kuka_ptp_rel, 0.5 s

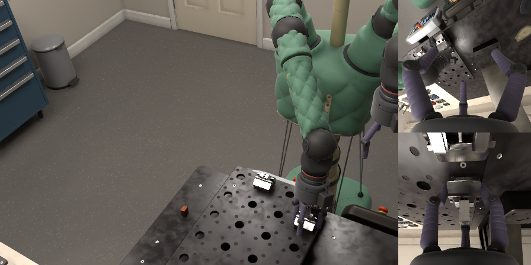R joints -28 75 12 39 -32 53 14, 693 170 20, 27 0 -96, -49 86 -14, 61. L joints 3 37 -7 68 -20 81 0, 620 311 298, 0 0 -100, 0 100 0, 102. Torso joints 328. Camera 1416 404 1024, -60 -45 -66, -52 85 -10

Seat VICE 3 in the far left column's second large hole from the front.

R: PTP_REL {A1 -0.43, A2 -0.69, A3 0.87, A4 0.38, A5 -1.38, A6 0.11, A7 4.81}
R: GRIP(51.5)
L: PTP_REL {A1 0.01, A2 -0.14, A3 0.02, A4 0.16, A5 0.00, A6 -0.07, A7 0.01}
